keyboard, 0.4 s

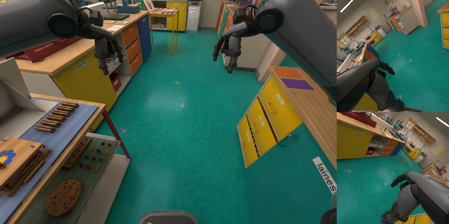R 195 207 434, 0 100 0, -18 0 98, 50, tips 17 1 124, 28 91 125, 6 44 75, -13 40 66. L -196 210 425, 0 100 0, -18 0 -98, 49, tips 17 -2 123, 28 -91 125, 6 -44 75, -13 -40 67. Base. Head 0 47. Camera 521, 0 73 68, 100 0 0

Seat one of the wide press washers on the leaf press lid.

R> x1 L> a1 B 4 0 5.0
